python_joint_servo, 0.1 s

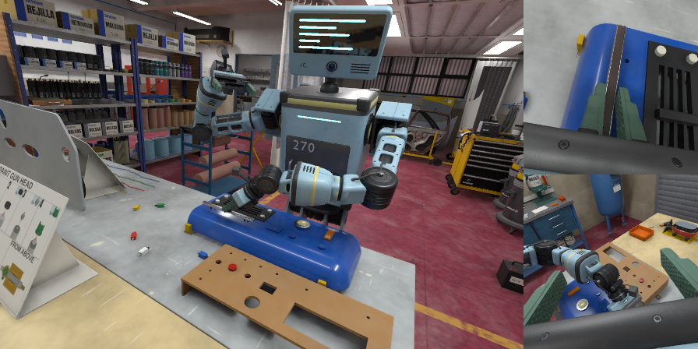R joints 59 61 4 135 -78 71 10, 345 -220 451, 57 77 -29, 81 -58 5, 110. L joints 78 7 -86 83 -96 44 -22, 429 -177 64, 0 -73 -69, -100 0 0, 14. Torso joints 508. Base. Camera 1096 307 479, -83 -45 -33, -50 86 8
right.servo_j([1.023, 1.061, 0.073, 2.360, -1.360, 1.242, 0.175])
right.gripper.move(0.110)
left.servo_j([1.368, 0.125, -1.494, 1.449, -1.673, 0.776, -0.375])
left.gripper.move(0.014)
torso.move(0.508)
base.move(0.000, 0.000, 0.000)

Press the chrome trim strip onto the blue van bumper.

left.servo_j([1.361, 0.123, -1.496, 1.443, -1.675, 0.771, -0.383])
left.gripper.move(0.000)
